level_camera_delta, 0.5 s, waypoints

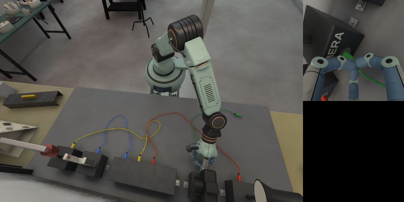R 165 712 74, -17 74 -65, 19 67 72, 0, tips 0 -3 129, 9 5 134, -9 6 133. Base. Camera 753, -8 84 54, 100 9 0

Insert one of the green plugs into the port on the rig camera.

R500500502500500500530t500480504i512507499m488506500 B500500500
